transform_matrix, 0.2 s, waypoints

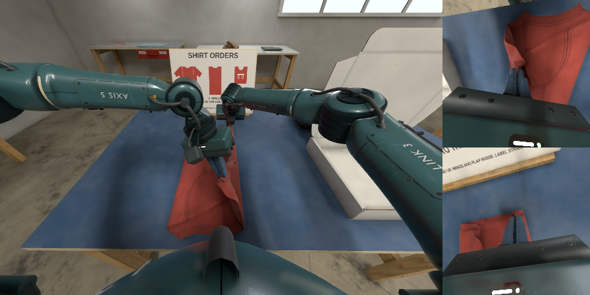R 693 -36 58, 56 0 -83, 0 -100 -1, 3. L 361 0 114, -9 -32 -94, 25 91 -33, 3. Base. Head 0 42. Camera 113 0 425, 74 0 -67, 0 -100 0
right matrix: 0.828 -0.004 0.560 0.693 -0.007 -1.000 0.004 -0.036 0.560 -0.007 -0.828 0.058; gripper: 0.003
left matrix: -0.964 0.250 -0.094 0.361 0.267 0.910 -0.316 0.000 0.007 -0.330 -0.944 0.114; gripper: 0.003
base: 0.000 0.000 0.000
head: 0.001 0.733

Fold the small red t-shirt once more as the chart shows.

right matrix: 0.828 -0.003 0.561 0.693 -0.006 -1.000 0.004 -0.028 0.561 -0.007 -0.828 0.054; gripper: 0.001
left matrix: -0.948 0.297 -0.111 0.361 0.317 0.899 -0.302 0.019 0.010 -0.322 -0.947 0.105; gripper: 0.002
head: 0.001 0.734
